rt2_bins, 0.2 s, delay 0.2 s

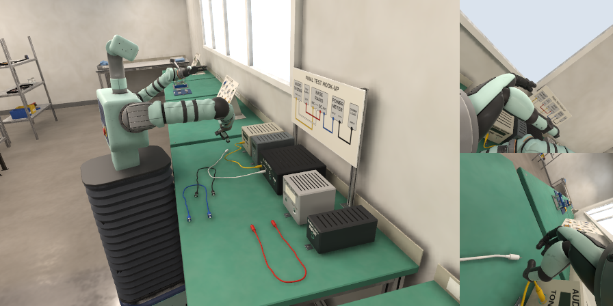R 525 29 919, 26 3 -97, 1 100 3, 15, tips 14 20 90, 14 59 92, 5 36 62. L 467 196 1311, -2 -98 18, -100 2 3, 81, tips 13 10 103, 18 -89 104, 3 -89 105. Base. Camera -135 -1375 1553, 40 82 -42, 88 -46 -7

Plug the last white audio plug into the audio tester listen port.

0 128 129 120 127 130 155 207 128 128 128 128 128 128 128 128 128 128 128 128 128 128 128 0 128 128 128 128 128 128 128 128 128 128 128 128
